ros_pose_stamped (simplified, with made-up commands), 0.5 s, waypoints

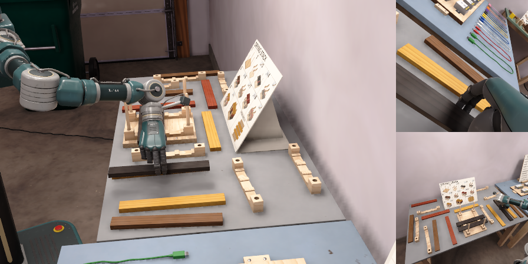R 385 -609 69, 1 -1 -100, -40 -92 1, 32, tips 15 24 124, 23 71 125, 6 71 125, -10 40 60, -21 39 55. Base. Camera -36 -1748 796, 39 80 -46, 89 -45 -5
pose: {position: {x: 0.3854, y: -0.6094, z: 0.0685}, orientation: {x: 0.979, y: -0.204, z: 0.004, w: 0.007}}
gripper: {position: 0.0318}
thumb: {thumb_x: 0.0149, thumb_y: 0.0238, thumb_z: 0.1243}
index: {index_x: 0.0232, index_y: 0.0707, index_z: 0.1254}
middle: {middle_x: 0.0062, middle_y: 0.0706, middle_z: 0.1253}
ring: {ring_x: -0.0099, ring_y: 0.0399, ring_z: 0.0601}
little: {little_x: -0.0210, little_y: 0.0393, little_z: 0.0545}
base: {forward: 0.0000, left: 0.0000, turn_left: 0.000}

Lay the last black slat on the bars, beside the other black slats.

pose: {position: {x: 0.3687, y: -0.4989, z: 0.0900}, orientation: {x: 0.998, y: -0.070, z: 0.001, w: 0.001}}
gripper: {position: 0.0175}
thumb: {thumb_x: 0.0168, thumb_y: 0.0434, thumb_z: 0.1184}
index: {index_x: 0.0229, index_y: 0.0595, index_z: 0.1225}
middle: {middle_x: 0.0058, middle_y: 0.0597, middle_z: 0.1214}
ring: {ring_x: -0.0099, ring_y: 0.0409, ring_z: 0.0571}
little: {little_x: -0.0214, little_y: 0.0412, little_z: 0.0515}
base: {forward: 0.0005, left: 0.0000, turn_left: 0.000}
